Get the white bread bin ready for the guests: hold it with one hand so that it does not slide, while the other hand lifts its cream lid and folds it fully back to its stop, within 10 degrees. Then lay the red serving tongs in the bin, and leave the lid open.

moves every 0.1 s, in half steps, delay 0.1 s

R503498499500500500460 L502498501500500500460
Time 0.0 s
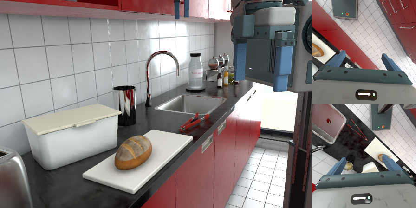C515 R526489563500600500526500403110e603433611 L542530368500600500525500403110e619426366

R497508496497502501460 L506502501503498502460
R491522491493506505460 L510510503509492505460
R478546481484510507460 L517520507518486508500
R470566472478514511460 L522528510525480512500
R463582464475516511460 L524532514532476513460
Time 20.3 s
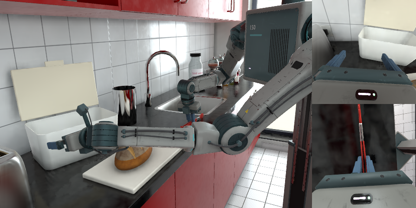C515 R540623578516596523583500444012e597566627 L419587449427528563565500576110e549577426

hold
hold
hold
hold
R503474499
R503454499500502500500
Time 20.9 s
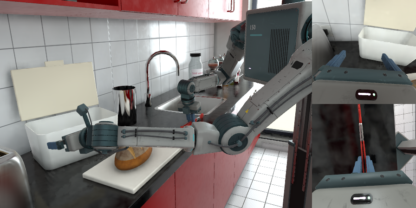C515 R540623578516596523583500444012e597567627 L419587449427528563565500576110e549577426

R504446500500512500500
R509456500501526498500
R508470498500538496500
R505478496501544494500
R496482491500546496500
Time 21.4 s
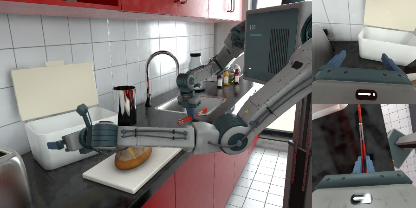C515 R541615578519596521575500434012e589553634 L419587449427528563565500576110e549577426

R489484487499546497500
R482482483498544499500
R474480481497544498500
R467480477497544498500
R462480474494546499500
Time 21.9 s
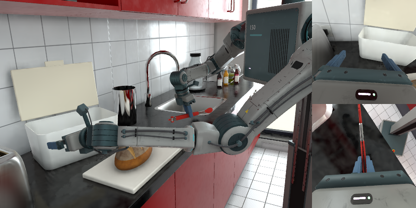C515 R537611575528595511545497411012e584552634 L419587449427528562565500576110e549577426

R456478471493546501500
R451476468493546501500
R448476466493544501500
R446476465493544501500
R444474465492544502500
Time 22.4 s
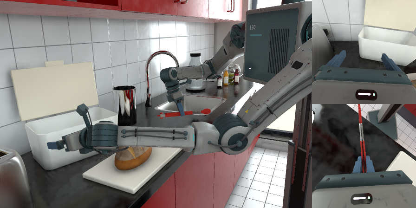C515 R526607568530595495511492401012e579559630 L419587449427528562565500576110e549577426

R441474465494546503500
R438474463492546502500
R437474465493546501500
R435472464493544501500
R434472463493544501500
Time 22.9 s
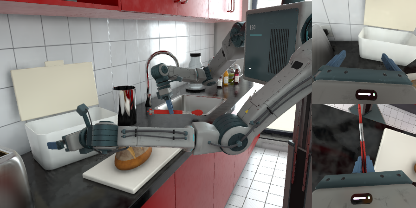C515 R512602561525595480476486404012e572567623 L419587449427528562565500576110e549577426

R432472462492544502500
R430470461492546502500
R430470461493546501500
R427470462493546501500
R427470462491544500500
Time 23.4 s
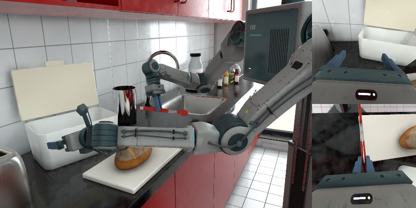C515 R497597554516594469448481417012e563575614 L419587449427528562565500576110e549577426

R426468461493544501500
R424468460494546499500
R424468460494546499500
R424468460494546499500
R424468460494546499500
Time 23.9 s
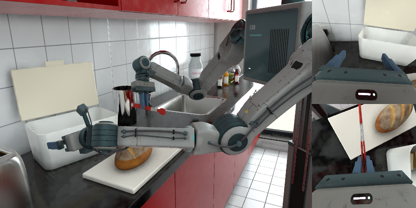C515 R478590545504591460420478443012e551581601 L419587449427528562565500576110e549577426

R424468460495546497500
R424470460495544497500
R424470460496544495500
R424472460496546495500
R424472460496546495500
